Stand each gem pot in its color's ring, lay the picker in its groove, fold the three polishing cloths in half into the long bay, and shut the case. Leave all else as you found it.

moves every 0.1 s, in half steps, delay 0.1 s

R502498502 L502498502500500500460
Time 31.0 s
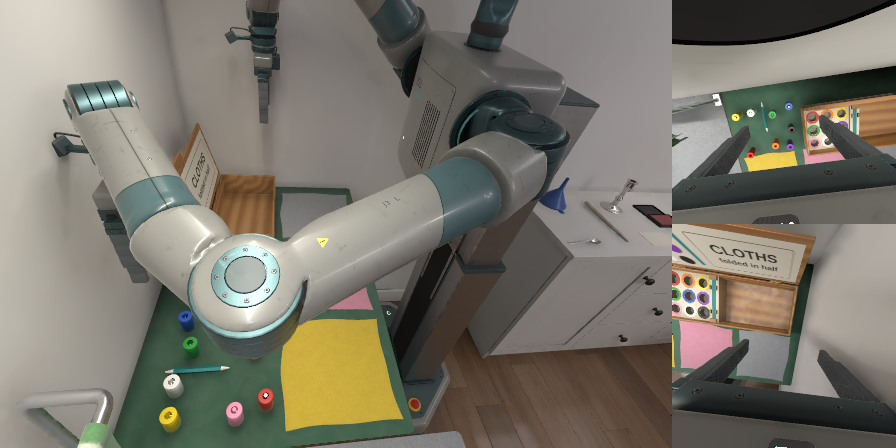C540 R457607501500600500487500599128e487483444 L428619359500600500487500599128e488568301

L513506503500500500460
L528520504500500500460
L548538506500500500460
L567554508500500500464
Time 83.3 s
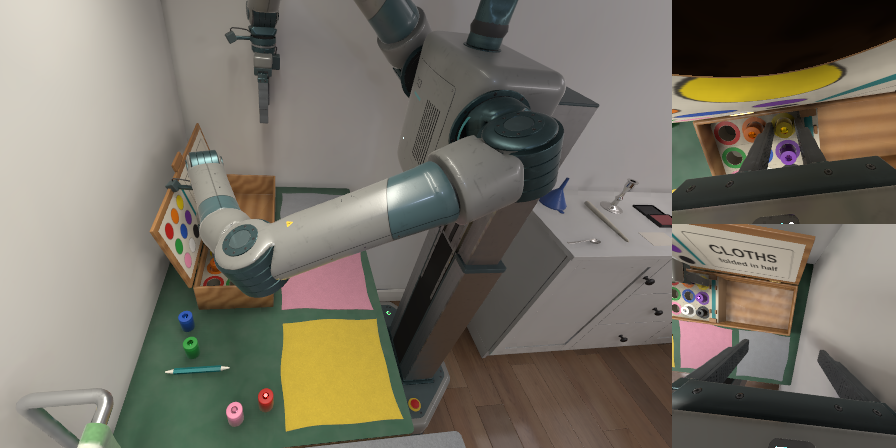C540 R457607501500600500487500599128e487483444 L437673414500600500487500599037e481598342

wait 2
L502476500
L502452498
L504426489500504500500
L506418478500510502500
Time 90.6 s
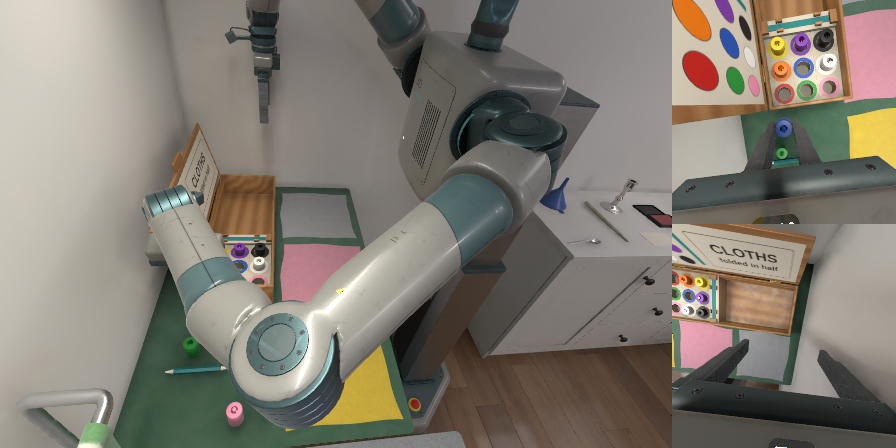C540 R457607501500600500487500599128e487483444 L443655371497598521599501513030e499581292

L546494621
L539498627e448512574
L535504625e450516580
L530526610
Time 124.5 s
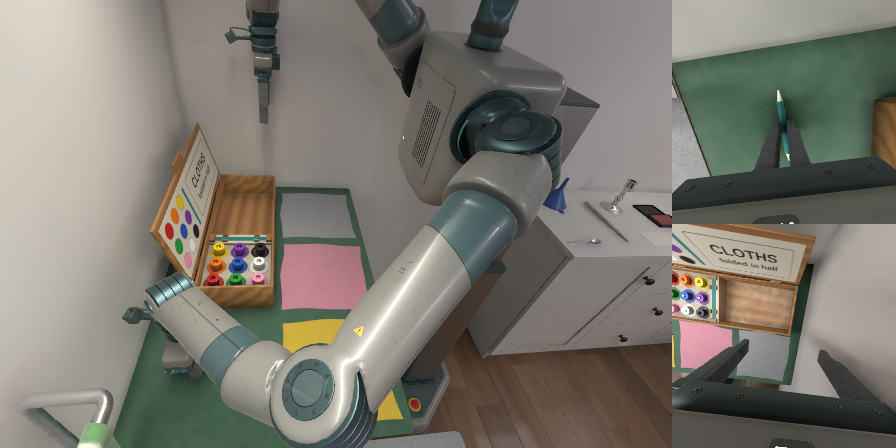C540 R457607501500600500487500599128e487483444 L444690337500600500487500599012e510596289

L500498502500500500496
hold
hold
hold
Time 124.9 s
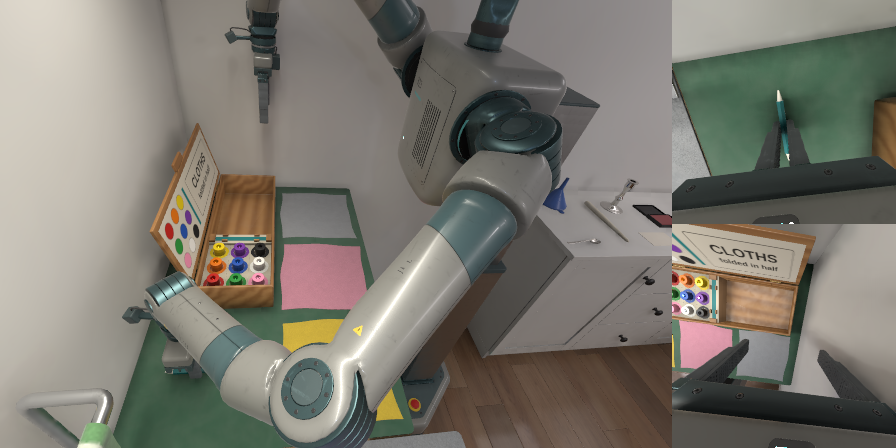C540 R457607501500600500487500599128e487483444 L444691337500600500487500599012e510596289

L502476502
L502450502e496474489
L502418502e496458480
L502396502e493448479
L503382503e493444479
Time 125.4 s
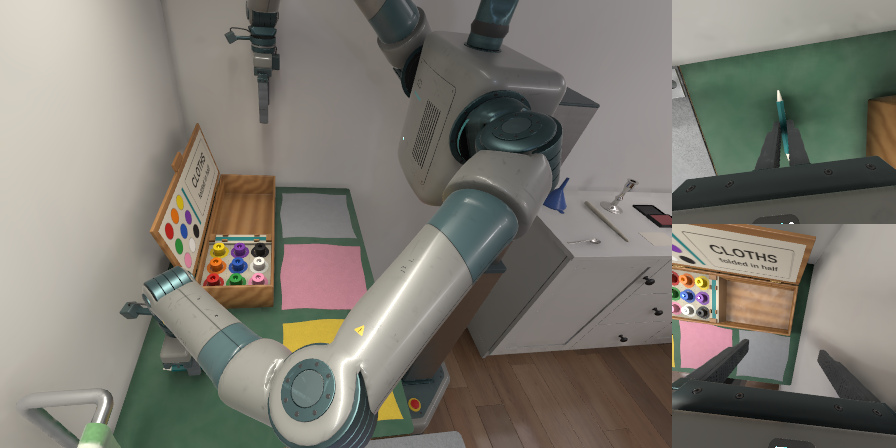C540 R457607501500600500487500599128e487483444 L444685337500600500487500599012e510594288

L504378509
L511394532
L518416564
L525446591
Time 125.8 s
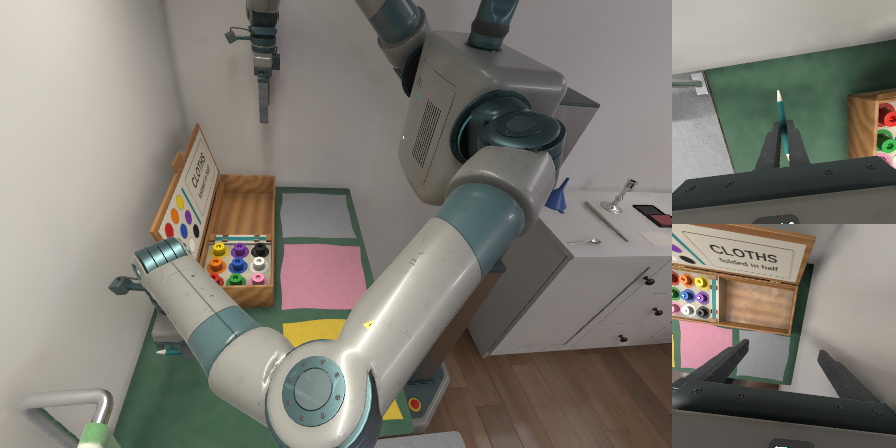C540 R457607501500600500487500599128e487483444 L445668338500600500487500599012e509585284

L530468610
L533484618
L534490622e451518559
L532494622e450516564
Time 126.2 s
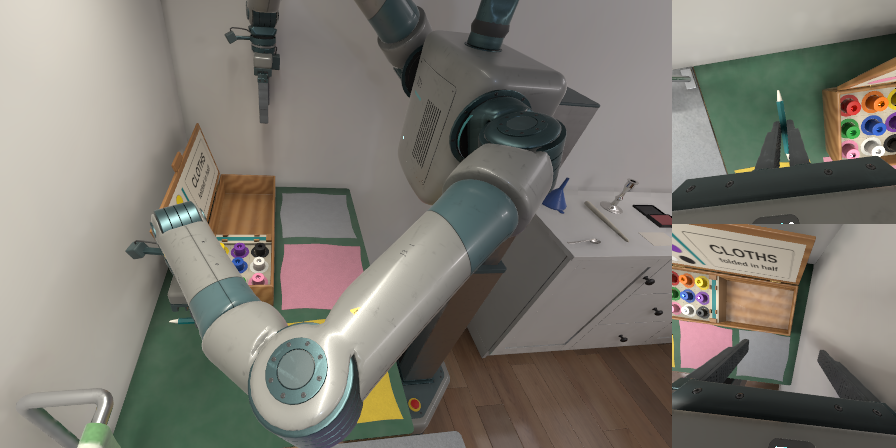C540 R457607501500600500487500599128e487483444 L448661353500600500487500599012e504585289

L528494623
L520496624
L513496626
L504500626
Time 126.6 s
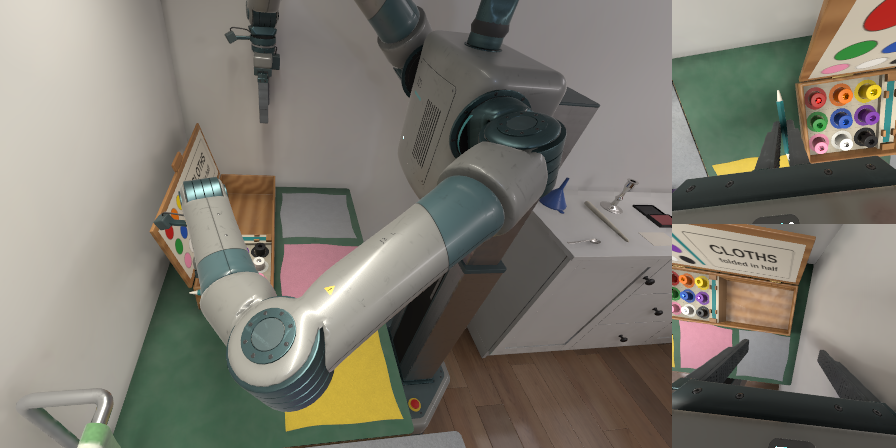C540 R457607501500600500487500599128e487483444 L452661371500600500487500599012e496588299

L498500627
L497500628
L495500628e452512608
L496500626e456508610
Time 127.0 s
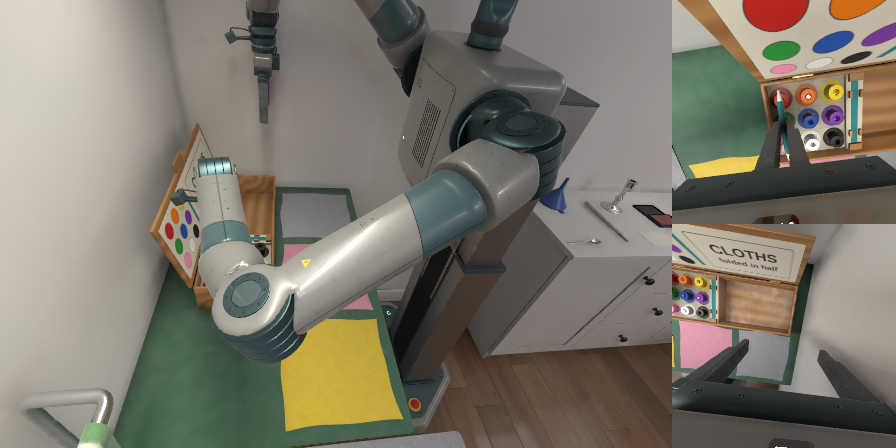C540 R457607501500600500487500599128e487483444 L452661390501600500487500599012e488591314

L494500626e460506611
L494500626e465506614
L494504624
L494518616
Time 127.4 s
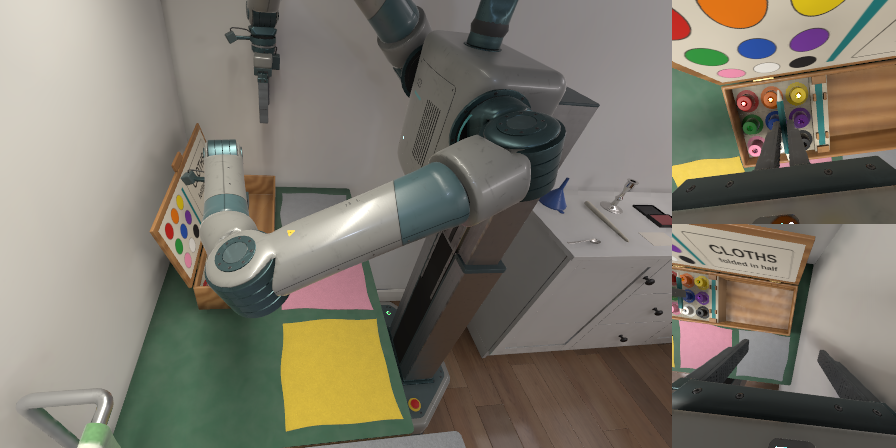C540 R457607501500600500487500599128e487483444 L451661410501600499487501599012e481592331

L497534601
L499546570
L500548539
L501536514
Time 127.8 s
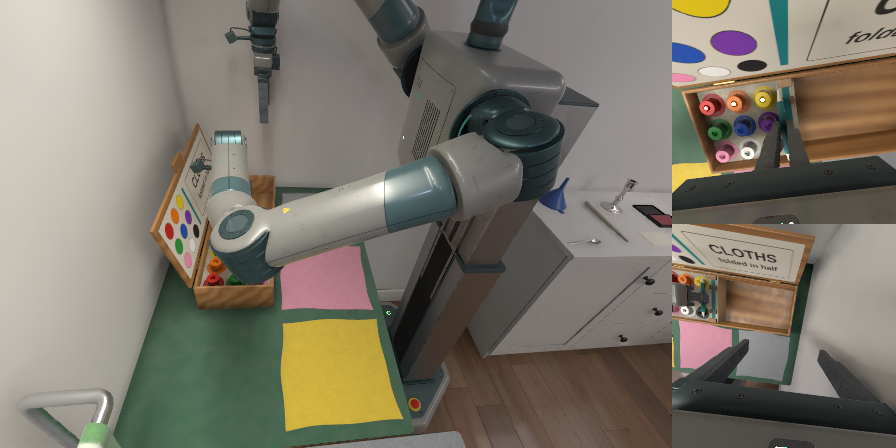C540 R457607501500600500487500599128e487483444 L450665426501600499487501599012e478595347

hold
hold
hold
hold
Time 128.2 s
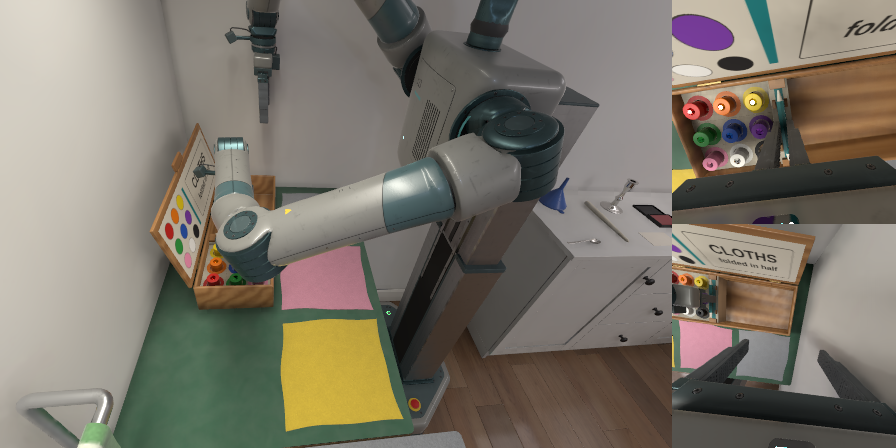C540 R457607501500600500487500599128e487483444 L449670428500600500487500599012e479597349

hold
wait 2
L503498495
hold
hold
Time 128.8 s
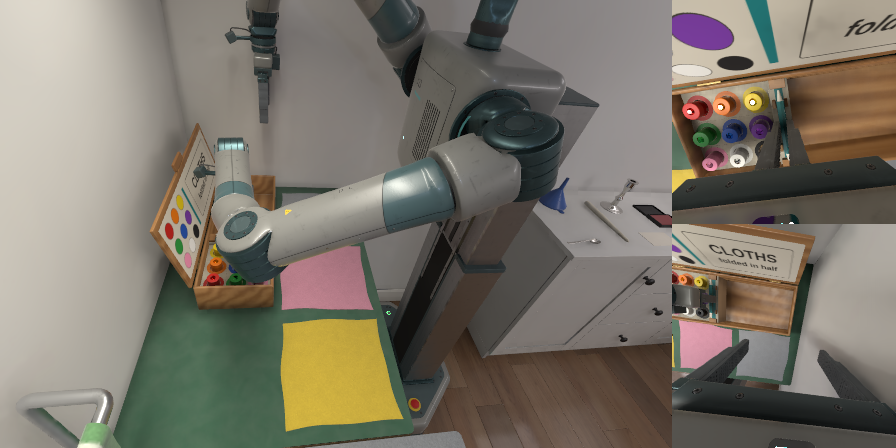C540 R457607501500600500487500599128e487483444 L449670428500600500487500599012e479598349

hold
hold
L502510502
L502522502
L504522501
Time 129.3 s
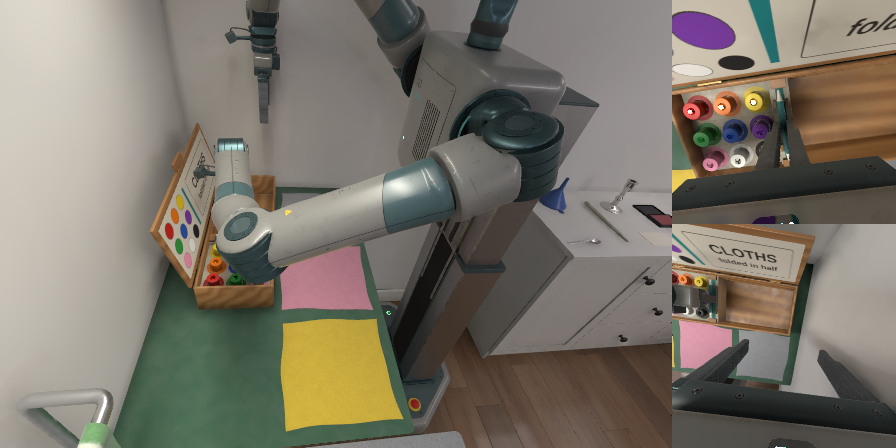C540 R457607501500600500487500599128e487483444 L449671427500600500487500599012e479598348

hold
L502504500
hold
hold
L502500500500500500510
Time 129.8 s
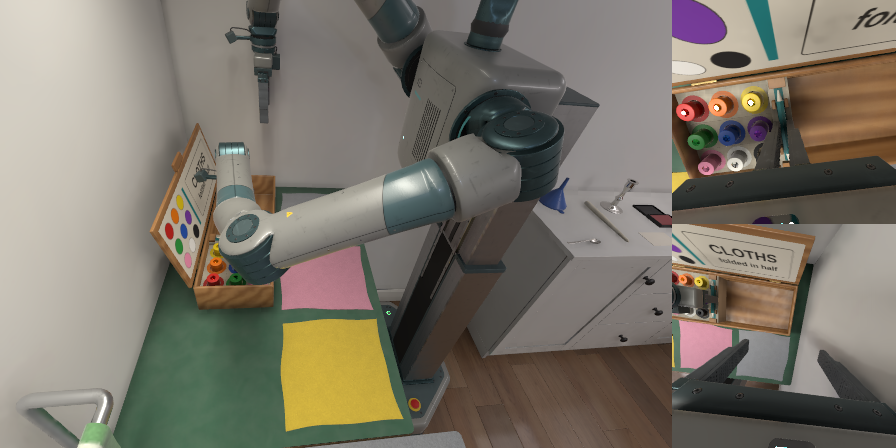C540 R457607501500600500487500599128e487483444 L450673428500600500487500599012e480599349

hold
L502500500
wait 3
R502494500 L502494500
R502484500e496492499 L502484500e498482500
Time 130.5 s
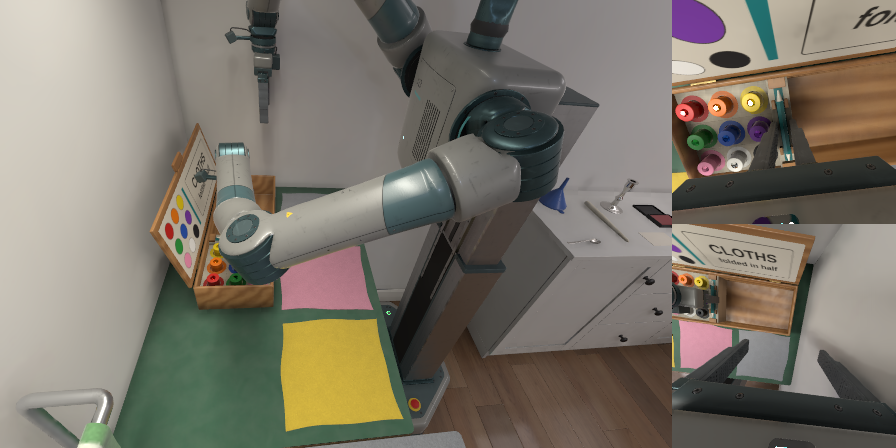C540 R457607501500600500487500599128e487483444 L450673428500600500487500599022e480599349

R502468500e496476499 L502468500e498466500
R503450497e498458498 L502450500e498448500
R503434497e501446496 L502434500e498440500
R504430499e501444496 L502430500e498436500
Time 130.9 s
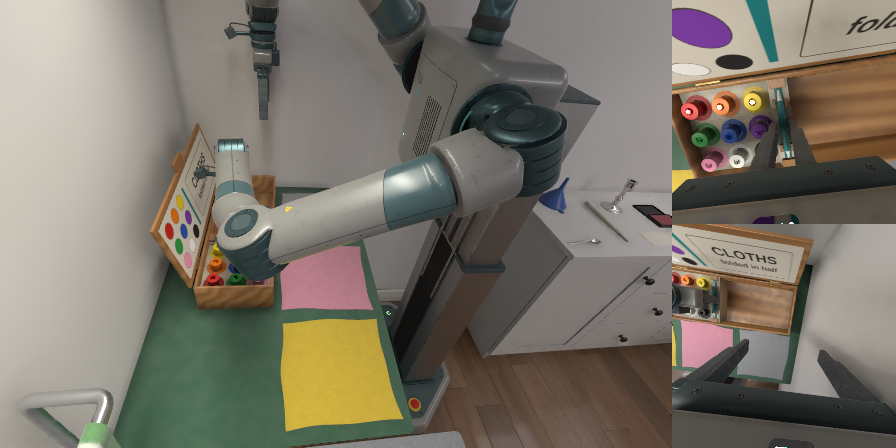C540 R456603501500600500487500599128e487480444 L450670428500600500487500599022e480595349

R504432499e499444496 L502432500e498438500
R502434500e497446497 L502436498e500440500
R502438500e496446499 L502438500e500442500
R502440500e494446499 L502440500e500442500
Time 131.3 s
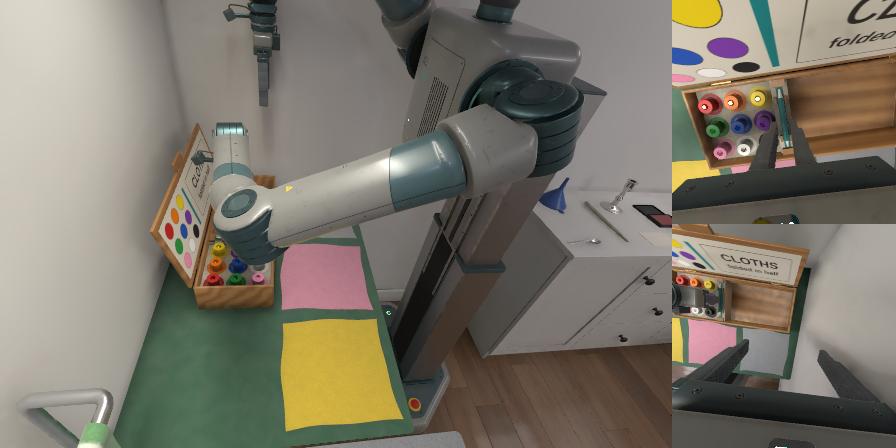C540 R457593501500600500487500599128e488470444 L450660428500600500487500599022e479586349

R504440499e496446499 L504440499e500440500
R504442499e494446501 L504442499e500442502
R504442499e494446499 L504440499e500442502
R502446500e490448502 L502446500e502444502
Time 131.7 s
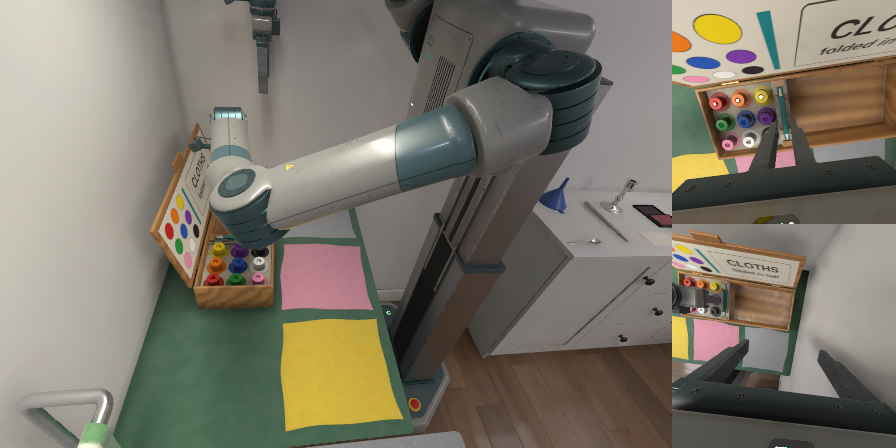C540 R457584501500600500487500599128e488461444 L450651428500600500487500599022e479577349

R502458500e489458504 L502458500e503454503
hold
hold
hold
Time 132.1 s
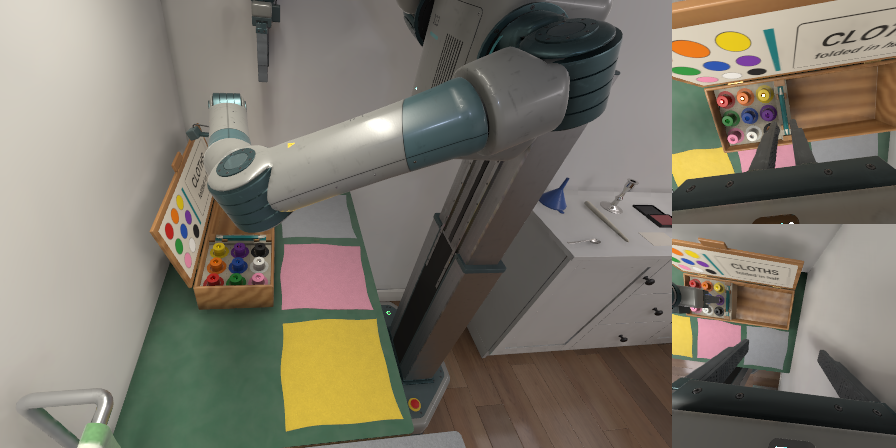C540 R457577501500600500487500599128e487454444 L450644428500600500487500599022e480569349

hold
R507508496500508500460 L509496502500508502524
R511522496500518500460 L518496506500518502500
R518542496500532500460 L529498510500532502500
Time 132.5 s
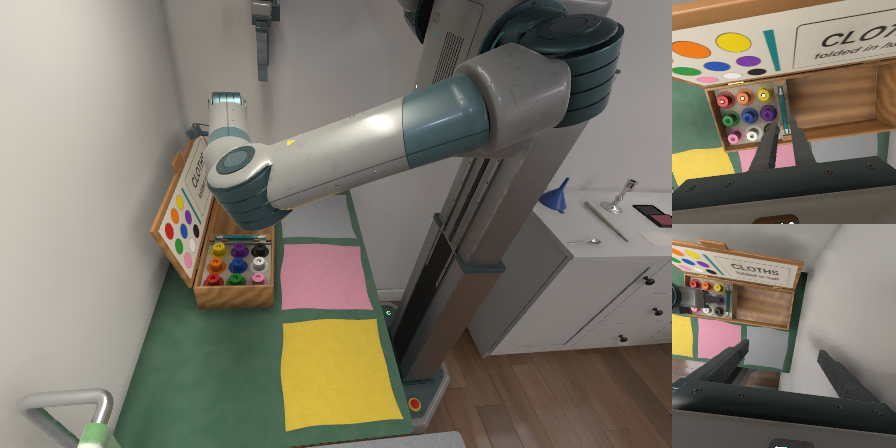C540 R457577501500600500488500599114e487453444 L450644428500600500487500599033e480569349

R520554496500542500460 L536498515500542500500
R522562495500546502472 L541498518500546500500
R523566495500548500500 L543498519500550500500
R525566495500550502500e462544506 L543498519500550500500
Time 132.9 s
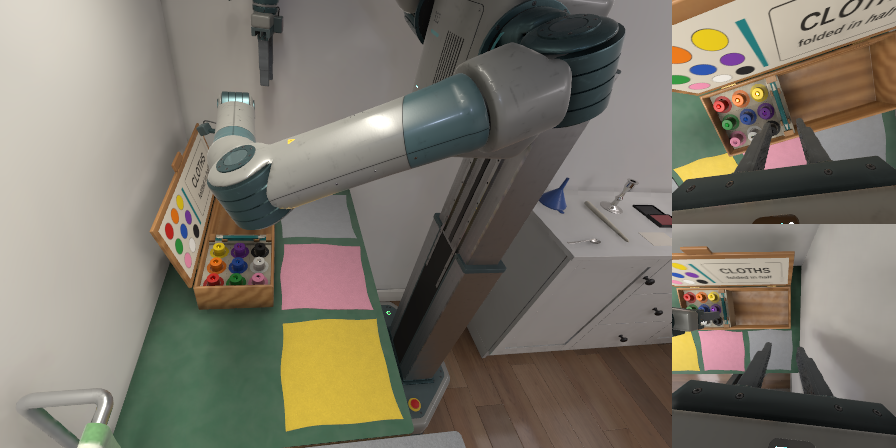C540 R459585500500600500506500600046e483458444 L454644430500600500506500600046e480569349

R525566495500550500500e463544508 L545498519500550500500
R527568494500550500500e463546510 L545498519500550500500
R525568495500550500500e463548510 L545500519500550500500
R525568495500550500500e463550510 L543500519500550500500
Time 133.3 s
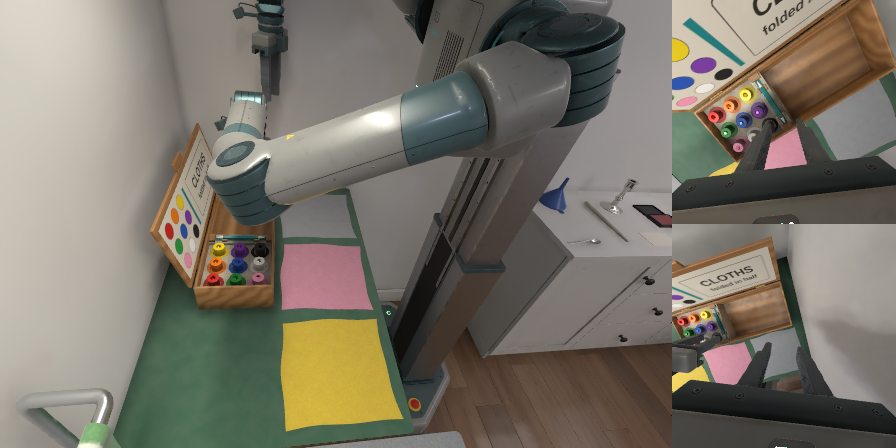C540 R462595500500600500532500595046e477464445 L460644433499600500532500595046e479568351

R525566495500552500500e464550512 L543502519500550498500
R527566494500550502500e465552509 L543504521500550498500
R530570498500550502500e462556514 L546504523500550500500
R541580501500550502500 L556512531500550500500
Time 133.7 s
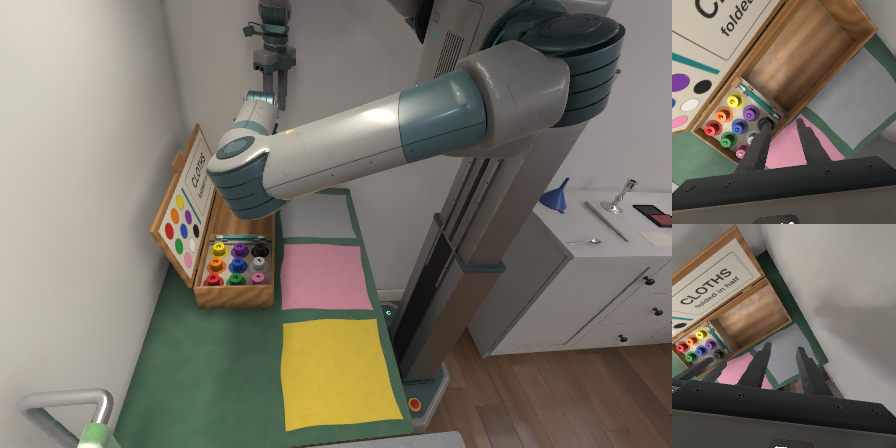C540 R466606499500600500556500583046e472471447 L467644436500600500556500583046e479567353

R552590505500550500500 L568518539500550500500
R561598509500550500500 L573526546500550500500
R566602513500550500500 L576530549500550500500
R568602514500550500500 L578534551500550500500e506512556
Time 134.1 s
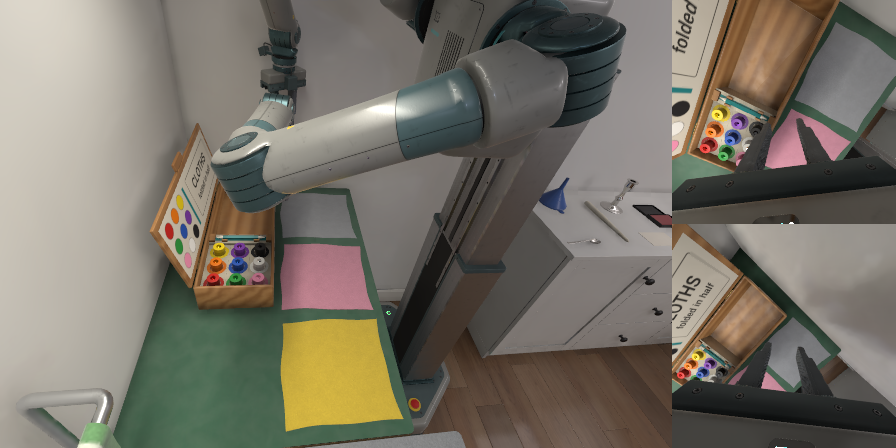C540 R472619499500600500576500565046e465483450 L475647442500600500576500565046e479568358

R570602514502550500500 L578534551500550500500
R570602514502550500500e468638511 L578534551500550500500
R570602514500550500500e475650507 L578534549500550500500
R570604514500548502500e482656504 L576538547500550500500
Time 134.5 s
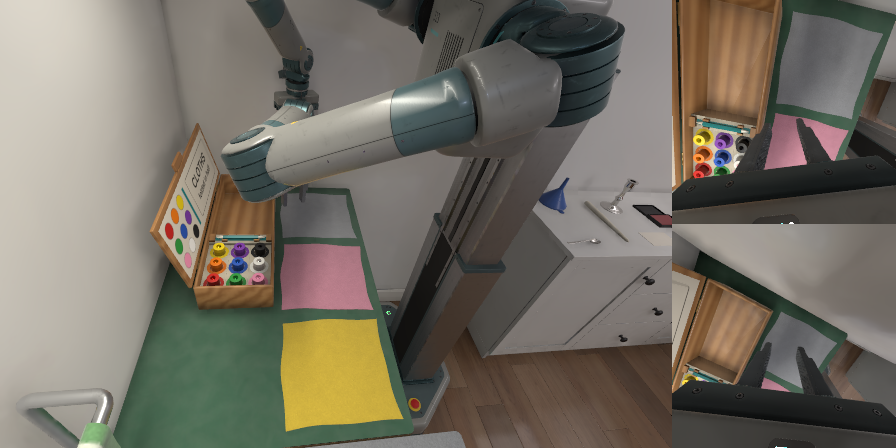C540 R482635502500600500590500543046e458502454 L487652450500600500590500543046e480570367

R568604512500546502500e491652504 L573542546500548500500
R562606511500538502500e502654500 L568550541500538500500
R558608512500526500500e510650498 L561558536502526500500
R552612512e519648494 L551568528
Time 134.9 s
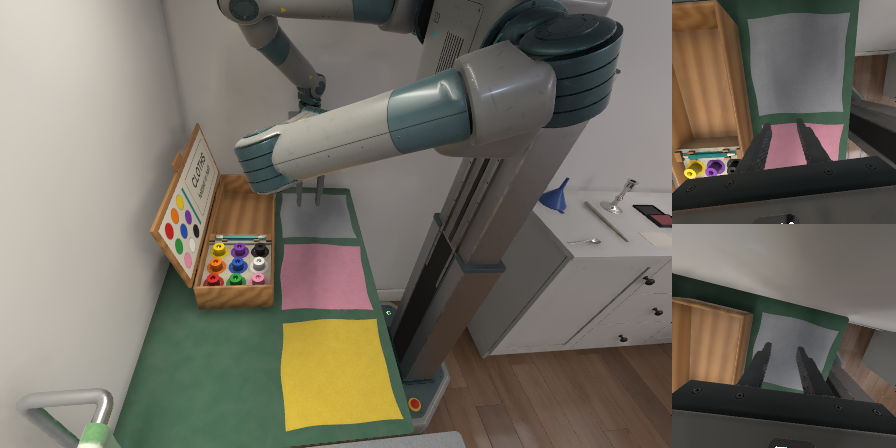C540 R492652504500600500598500519046e456526455 L498659457500600499598500519046e482573376

R545612511 L546576523
R537594509 L536568517
R528572506 L529552512
R517542503 L518532506500500500500
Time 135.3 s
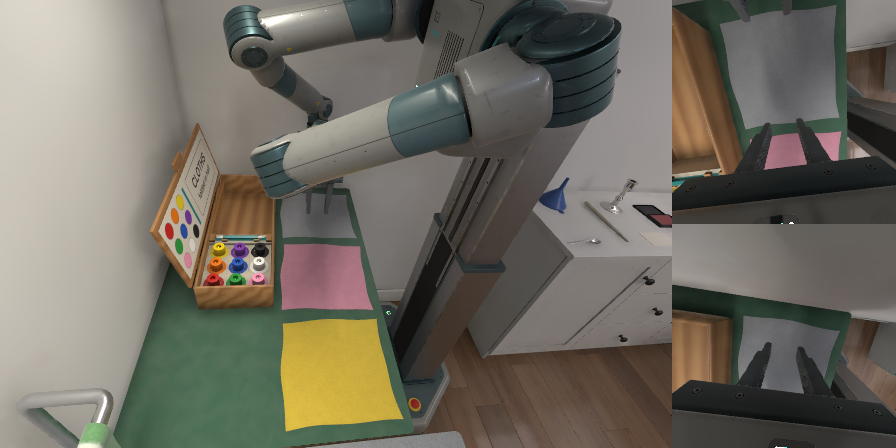C540 R499669506501600499599500513046e459547455 L505670462500600500599500513046e488580382

R510522500502500502500
hold
hold
hold
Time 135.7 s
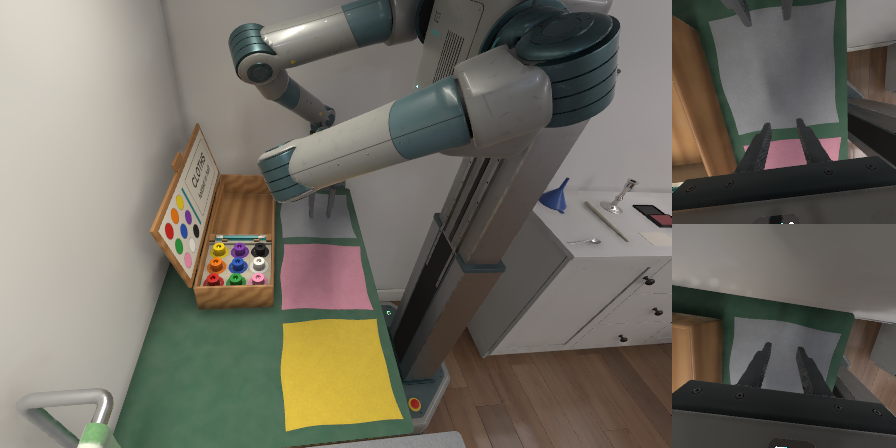C540 R501674507500600500599500513046e461554454 L507674463500600500599500513046e490583383

R502496500500500500500
hold
hold
R504508499 L502508500
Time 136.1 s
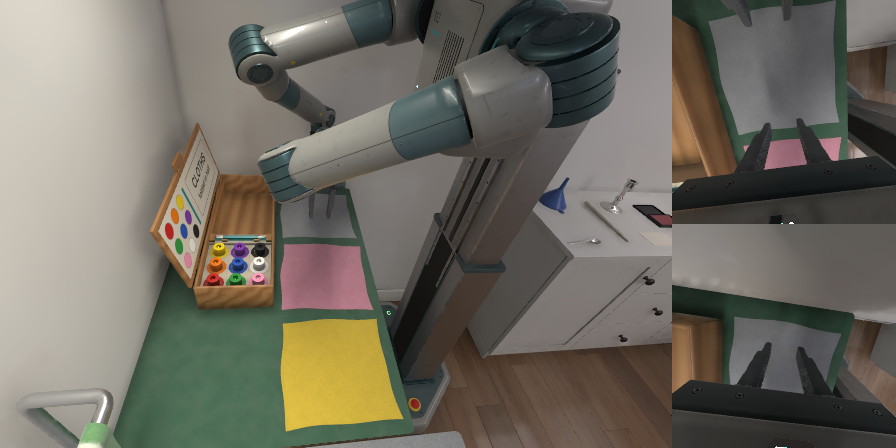C540 R501674507500600500599500513046e461554454 L507674463500600500599500513046e490583383

R503518497e507518494 L503518497
R503534497e513532493 L504534499
R503542497e515538493 L504544499
R504550499e517542494 L504550499
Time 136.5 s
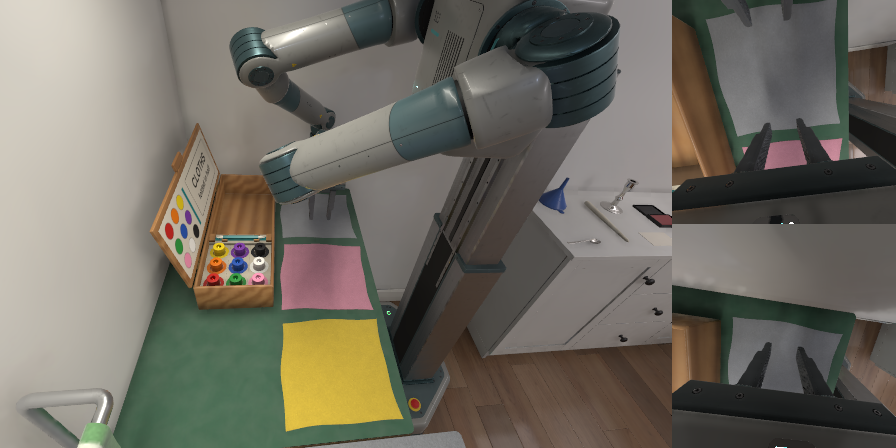C540 R501677507500600500599500513046e462556454 L507676463500600500599500513046e491584383

R504552499e519544494 L504554499
R504552499e525552484 L506554499
R502550498e530554477 L506552499
R503542497e528548478 L506544499
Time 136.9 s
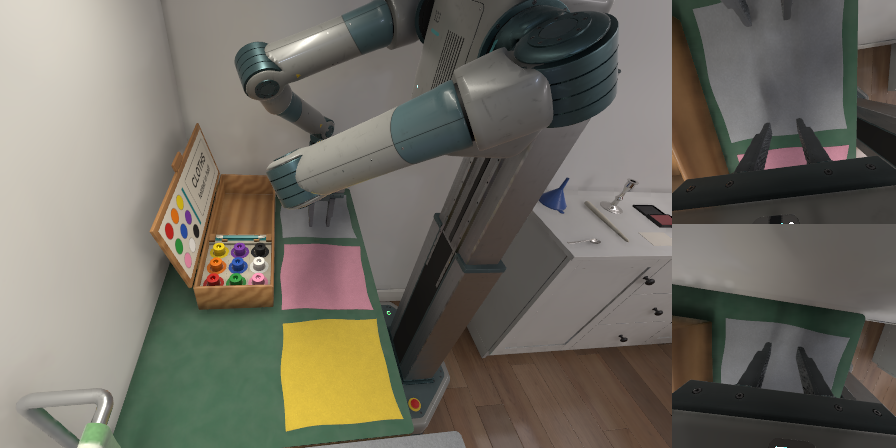C540 R501685507500600500599500513046e465563453 L507684463500600500599500513046e494588384

R503532497 L504532499
L502520500
R504510499
hold
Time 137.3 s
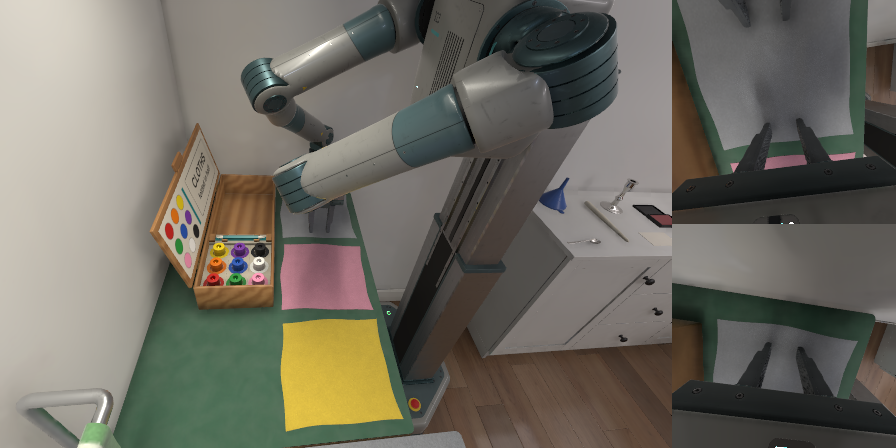C540 R501690507500600500599500513046e468569450 L508691463500600500599500513046e496591385

hold
hold
R502502498500500500497 L502502498500500500497
hold
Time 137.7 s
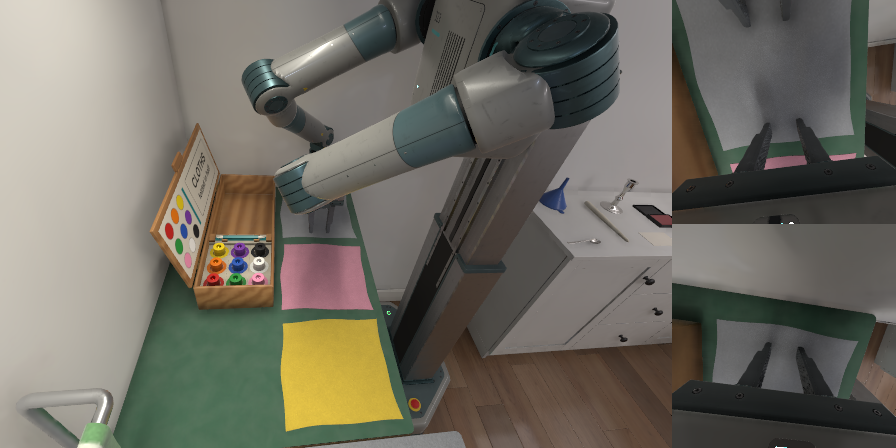C540 R501691507500600500599500513045e469569450 L508691463500600500599500513046e496591386

R502502498500500500497 L502502498500500500497
hold
R502502498500500500497 L502502498500500500497
hold
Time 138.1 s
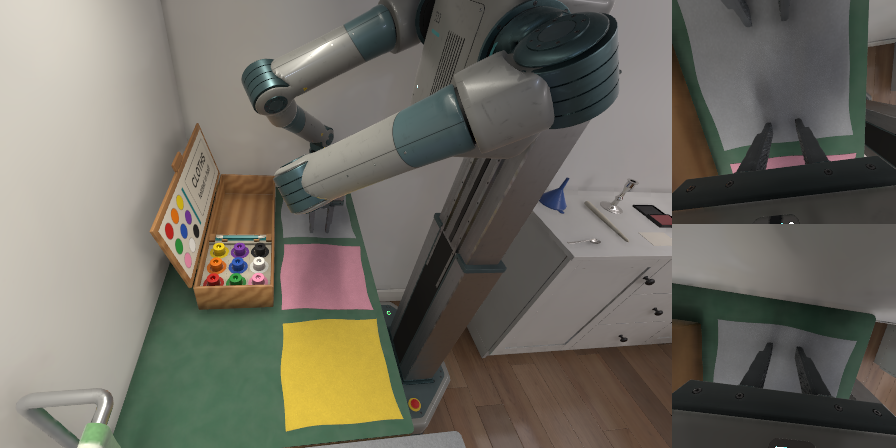C540 R501691507500600500599500513040e469569450 L508691463500600500599500513040e496591386

R502502498500500500497 L502502498500500500497
hold
R502502500500500500497 L502502498500500500497
hold
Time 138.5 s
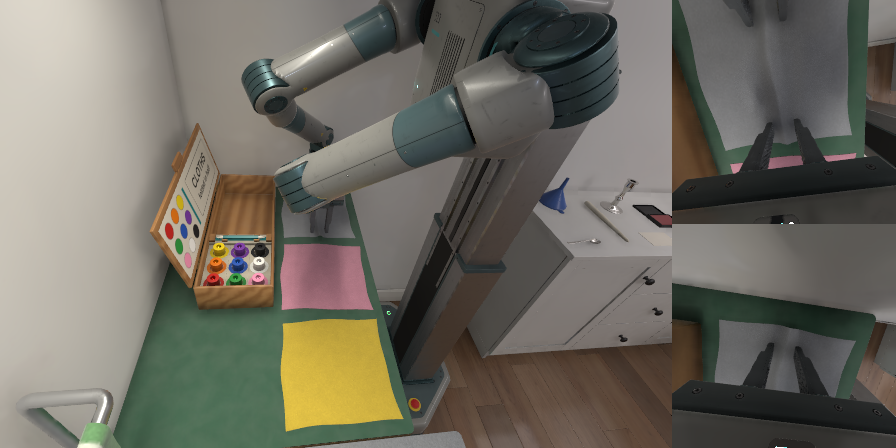C540 R501691507500600500599500513036e468569450 L508691463500600500599500513036e496591386

R502502500500500500497 L502502498500500500497
hold
R502502498500500500497 L502502498500500500497
hold
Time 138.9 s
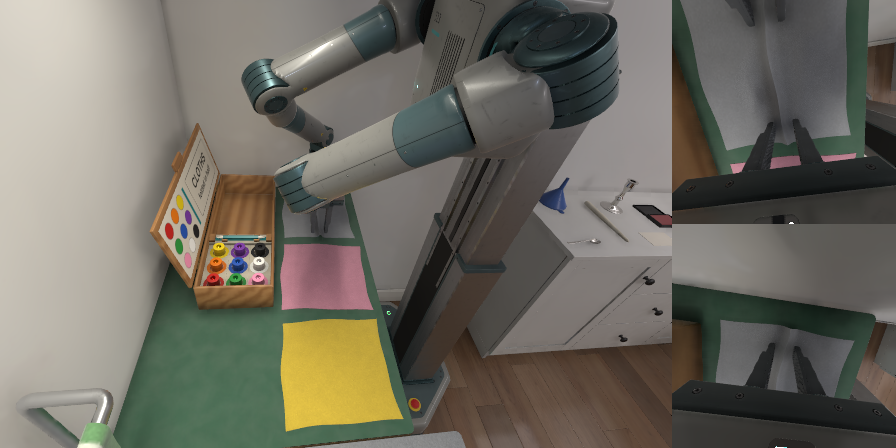C540 R501691507500600500599500513031e468569450 L508691463500600500599500513031e496591386

R502502498500500500497 L502502498500500500497
hold
R502502498500500500497 L502502498502500500497
hold
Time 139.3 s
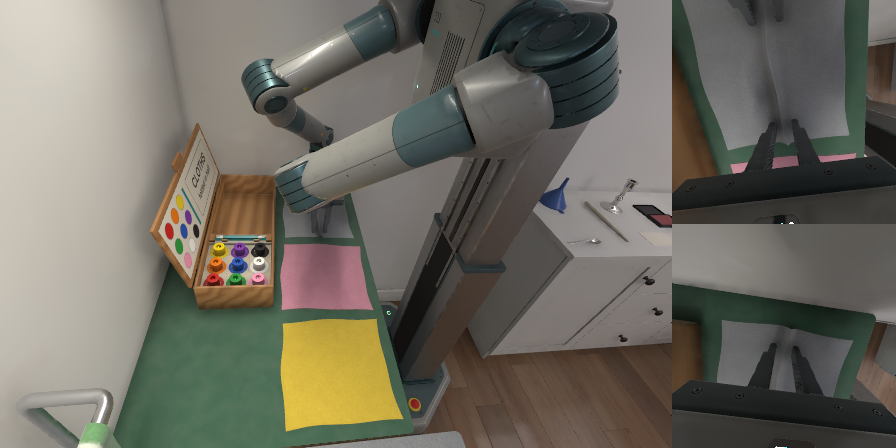C540 R501691507500600500599500513027e468569450 L508691463500600500599500513026e496591386

R502502498500500500497 L502502498500500500497
hold
R502502498500500500497 L502502498500500500497
hold
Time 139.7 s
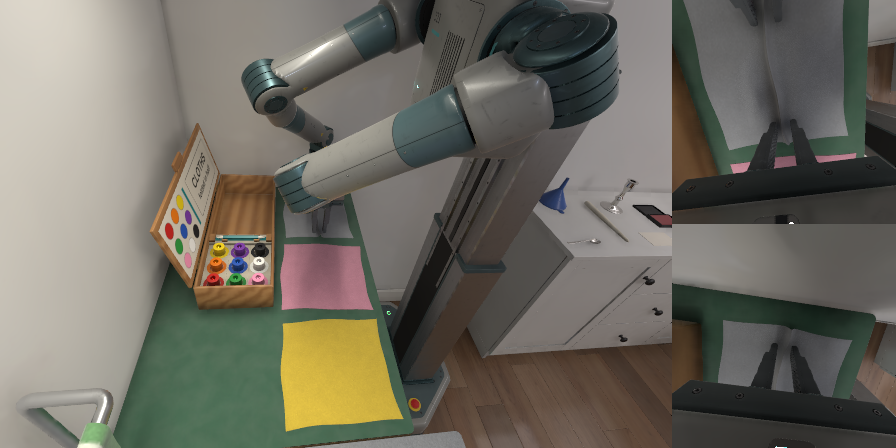C540 R501691507500600500599500513022e468569450 L507691463500600500599500513022e496591386

R502502500500500500497 L502502498500500500497
hold
R502502500500500500497 L502502498500500500497
hold
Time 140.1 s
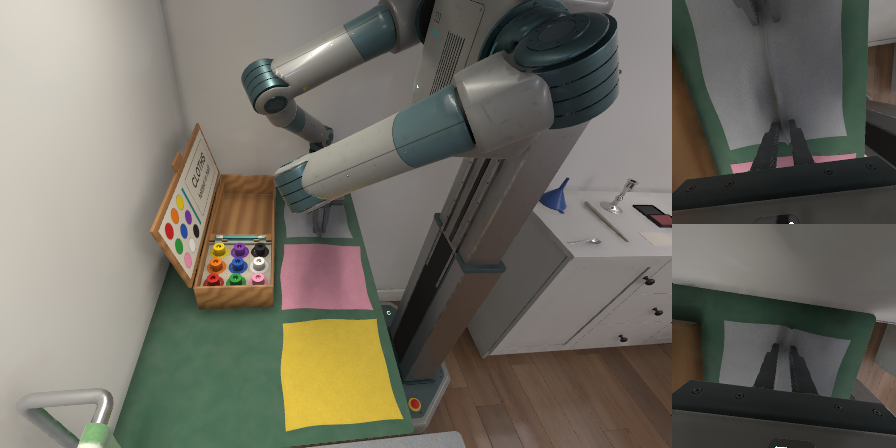C540 R501691507500600500599500513018e468569450 L507691463500600500599500513017e496591386

R502502498500500500497 L502502498500500500497
hold
R502502498500500500497 L502502498500498500497
hold
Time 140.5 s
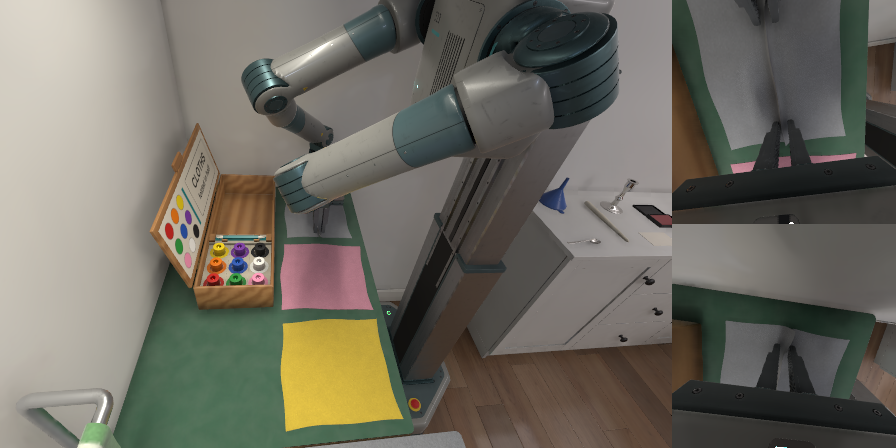C540 R501691507500600500599500513013e468569450 L507691463500600500599500513013e496591386

R502502498500500500497 L502502498500500500497
hold
R502502498500500500497 L502502498500500500497
hold
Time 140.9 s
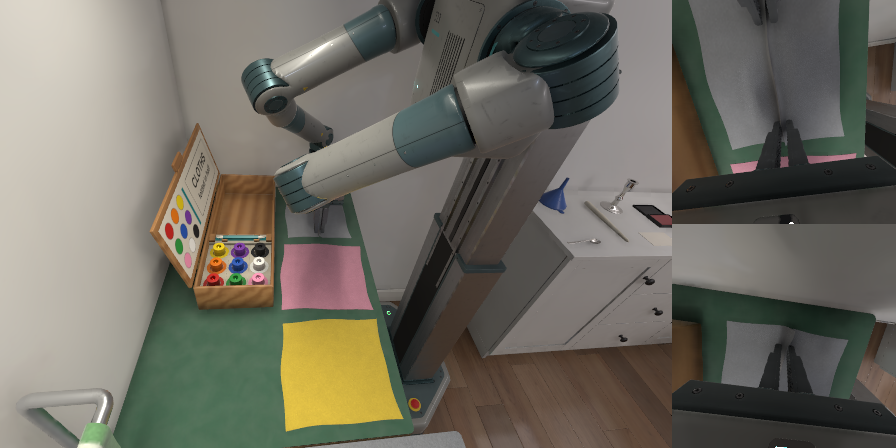C540 R501691507500600500599500513008e468569450 L507691463500600500599500513006e497591386

R502502498500500500497 L503502497502500500497
hold
hold
L503502497500500500500
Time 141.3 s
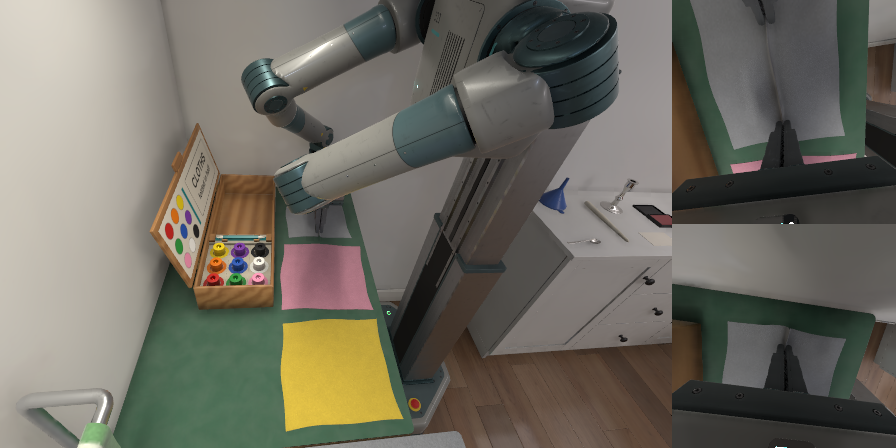C540 R501691507500600500599500513003e468569450 L507691463500600500599500513002e496591386

hold
L503502497500500500506
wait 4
R502488498500498502497 L502488498500500500504
R502474498 L502472498
R502452500 L502452498
